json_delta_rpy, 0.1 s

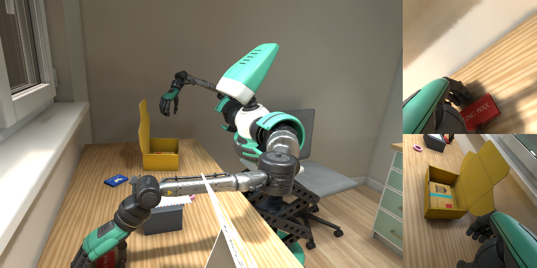R 404 -370 179, -1 0 -100, 77 64 -1, 47, tips 15 16 124, 21 78 125, 4 78 126, -12 78 122, -27 80 110. L 717 462 14, 0 0 -100, -100 -4 0, 59, tips 15 -10 124, 21 -84 125, 4 -84 125, -12 -85 122, -28 -87 109. Base. Camera 654 950 495, -30 -90 -31, -95 30 5

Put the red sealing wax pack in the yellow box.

{"right": {"grip": 0.48}, "left": {"grip": 0.48, "thumb": {"thumb_x": 0.0, "thumb_y": -5.9, "thumb_z": 0.0}, "index": {"index_x": 0.0, "index_y": 6.0, "index_z": 0.0}, "middle": {"middle_x": 0.0, "middle_y": 6.0, "middle_z": -0.1}, "ring": {"ring_x": 0.0, "ring_y": 5.0, "ring_z": 0.0}, "little": {"little_x": 0.0, "little_y": 6.0, "little_z": 0.0}}}
